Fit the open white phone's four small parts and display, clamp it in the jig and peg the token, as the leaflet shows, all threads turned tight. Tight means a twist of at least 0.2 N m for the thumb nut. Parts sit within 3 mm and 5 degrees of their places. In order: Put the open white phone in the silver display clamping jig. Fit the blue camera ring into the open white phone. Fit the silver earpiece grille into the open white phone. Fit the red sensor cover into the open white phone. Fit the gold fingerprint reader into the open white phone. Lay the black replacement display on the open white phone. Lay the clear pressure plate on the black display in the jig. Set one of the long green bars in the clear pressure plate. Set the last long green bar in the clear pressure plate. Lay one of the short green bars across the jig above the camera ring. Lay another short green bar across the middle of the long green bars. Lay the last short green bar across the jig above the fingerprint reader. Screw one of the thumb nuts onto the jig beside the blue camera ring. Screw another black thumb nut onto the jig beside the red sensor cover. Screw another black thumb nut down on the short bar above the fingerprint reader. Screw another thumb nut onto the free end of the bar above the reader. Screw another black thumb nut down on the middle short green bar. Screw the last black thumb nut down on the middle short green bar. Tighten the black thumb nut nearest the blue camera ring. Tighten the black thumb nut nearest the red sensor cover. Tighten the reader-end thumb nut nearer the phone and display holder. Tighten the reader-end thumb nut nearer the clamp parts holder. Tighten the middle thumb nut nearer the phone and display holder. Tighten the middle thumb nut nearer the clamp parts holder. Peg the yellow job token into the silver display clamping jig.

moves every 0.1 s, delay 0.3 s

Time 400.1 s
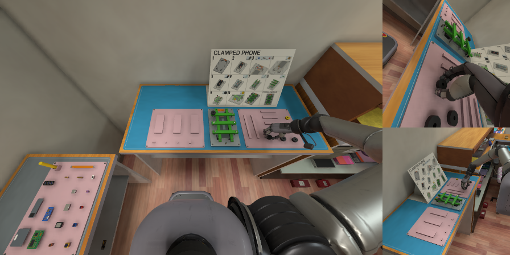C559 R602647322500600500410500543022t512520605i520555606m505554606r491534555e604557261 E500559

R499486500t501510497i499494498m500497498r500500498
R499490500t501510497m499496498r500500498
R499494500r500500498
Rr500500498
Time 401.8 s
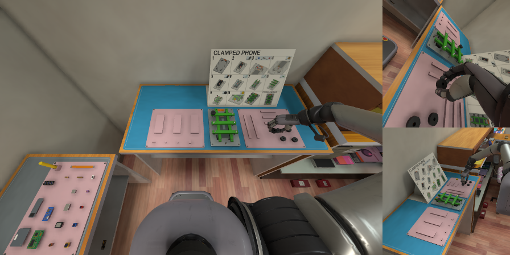C559 R596627326500600500406500534019t512523604i520554605m505554605r491536547e601546260 E500559

R450498534499476500500
R450500534499476500500t501512497i499492498m500496499
R450500533499476501500t501514497m500495499
R450500533499476501500t501514496i499491497m500495498
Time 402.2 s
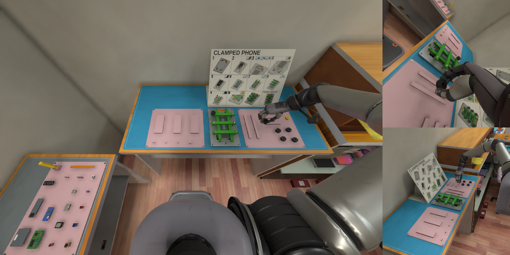C560 R584624335501600498401501513019t512523604i520554605m505554605r491536547e593546274 E500559

R452502532499477501500
R456505529499479500500
R465511522500483500500t502514496
R476517514500489500500
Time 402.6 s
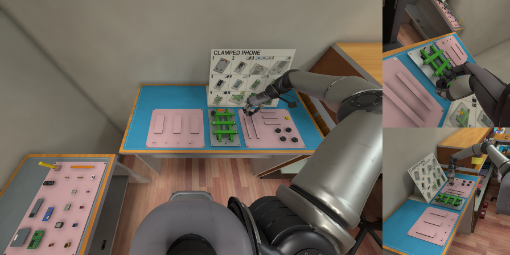C560 R569624346501600497401501486018t512523604i520554605m505554605r491536547e580551290 E500559

R486521507500494500500
R494521502t502510497i499494498m500497499
R497516500
R499509500
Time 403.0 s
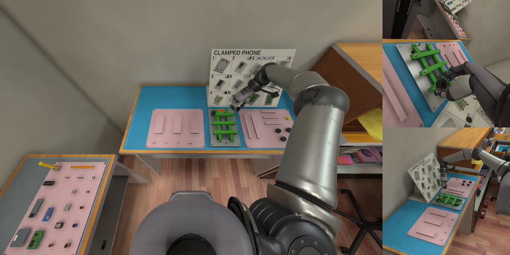C560 R558628353502600496405500468018t512523604i520554605m505553605r491536547e571559298 E500559

R499503499501500500500
hold
R499499499
hold
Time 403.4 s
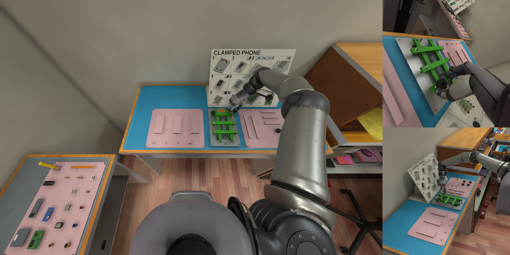C560 R557633354502600496406500467019t512523604i520554605m505554605r491536547e570562299 E500559

hold
R499500500
hold
hold
R499500499
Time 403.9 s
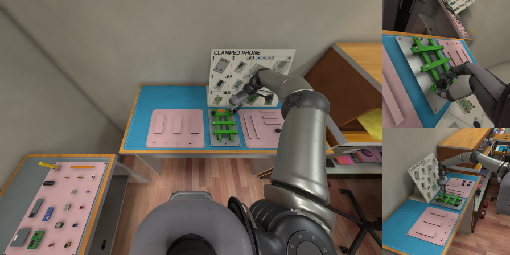C560 R557633354502600497406500466019t512523604i520554605m505554605r491536547e570562299 E500559

hold
hold
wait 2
R499500499499500500500
R499502499
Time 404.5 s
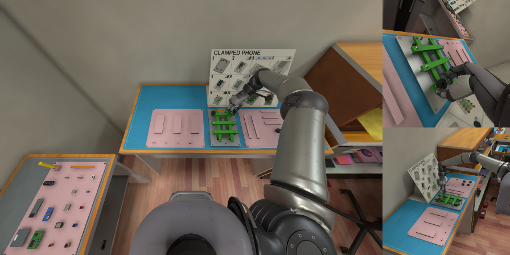C560 R557634354502600497406500466019t512523604i520554605m505554605r491536547e570562299 E500559

R499504499
R499505499
R499504499
R499503499
hold
